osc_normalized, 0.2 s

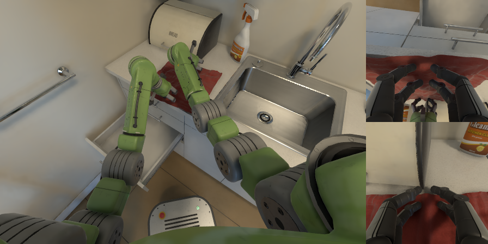R 818 -212 937, 59 -47 -66, -62 -79 0, 16, tips 19 -17 146, 18 15 147, -18 30 146, -18 -20 146. L 614 -32 934, 36 -32 -88, 65 76 -1, 27, tips 18 14 147, 18 -30 147, -18 -15 147, -18 12 147. Camera 101 -13 1470, 54 -10 -84, -17 -98 0

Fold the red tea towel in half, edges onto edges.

[0.000, -0.001, 0.000, 0.000, 0.000, 0.000, 0.86, 0.000, 0.016, 0.000, 0.000, -0.018, 0.000, 0.000, 0.000, 0.000, 0.000, 0.010, 0.000, 0.000, -0.001, 0.000, 0.000, 0.000, 0.000, 0.86, 0.000, -0.019, 0.000, 0.000, 0.008, 0.000, 0.000, 0.021, 0.000, 0.000, -0.021, -0.003]
